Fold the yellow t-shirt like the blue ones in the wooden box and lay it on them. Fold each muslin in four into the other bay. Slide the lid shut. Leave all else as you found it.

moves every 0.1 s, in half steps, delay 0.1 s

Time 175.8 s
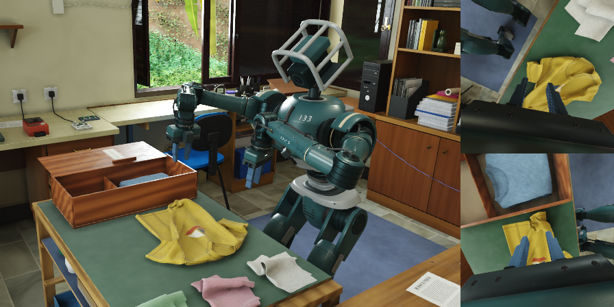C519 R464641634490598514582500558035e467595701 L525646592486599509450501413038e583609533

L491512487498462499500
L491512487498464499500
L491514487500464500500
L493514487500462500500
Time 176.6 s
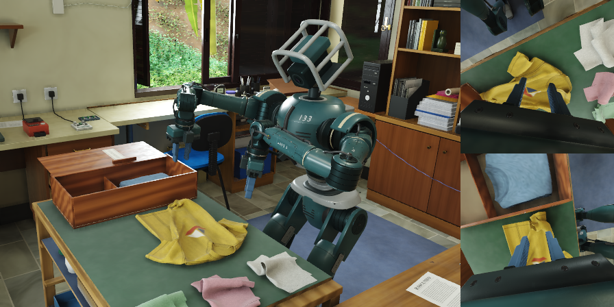C519 R464641634490598514582500558035e467595701 L522652587484599500502500400044e583610533

L490520488500464500500
L492522489500462500500
L492522489500462500500
L492522489501464498500
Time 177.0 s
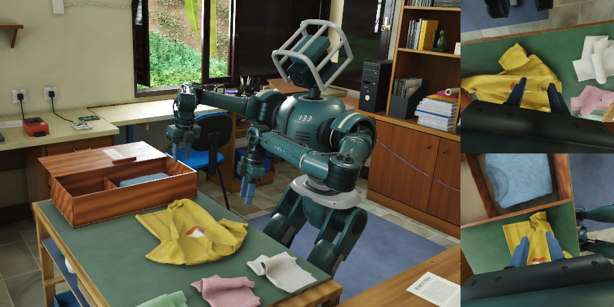C519 R464641634490598514582500558035e467595701 L520657584485599495533500406044e581612534

L491522491501464498500
L491522491501462498500
L491524491500462500500
L491524491500464500500
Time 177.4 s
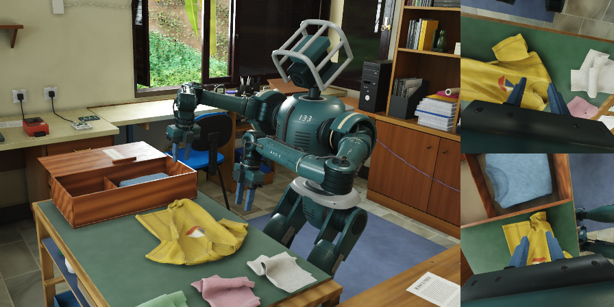C519 R464641634490598514582500558035e467595701 L518661582488599493555500417044e579614535

L491526491501464498500
L491528491501464498500e491508504
L492532494501464498500
L492538494504462497500
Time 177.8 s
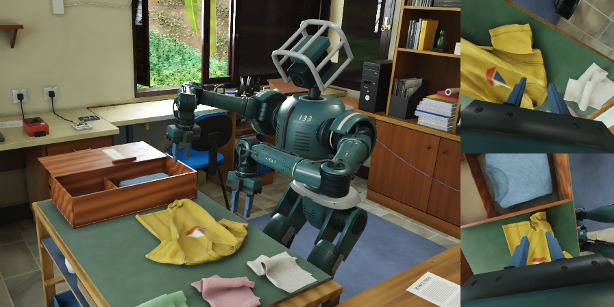C519 R464641634490598514582500558035e467595701 L516667580492599490576500434044e577616536

L492542494506464496500
L492544494506466496500
L494540495506470496500
L496532496505478498500
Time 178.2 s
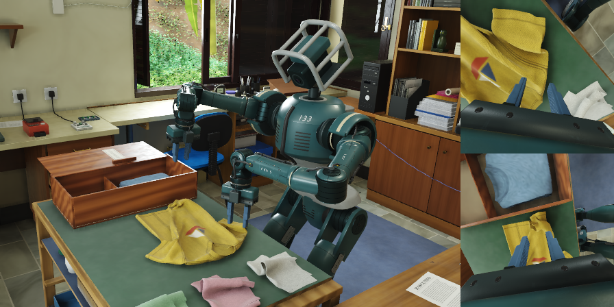C519 R464641634490598514582500558035e467595701 L514677579497600493591500459044e576623537

L497522496504484500500
L497512496503490499500
hold
hold
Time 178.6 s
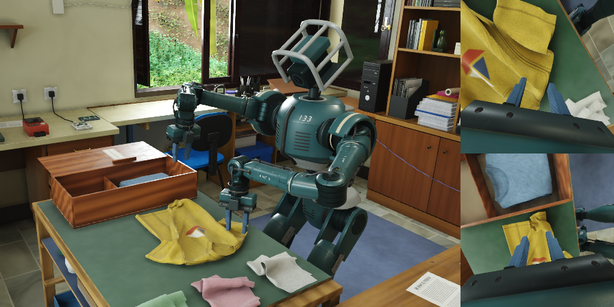C519 R464641634490598514582500558035e467595701 L514681578499600495594500467044e576625538

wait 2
L503502499
L507506499
L510512498502502501500
L509516496
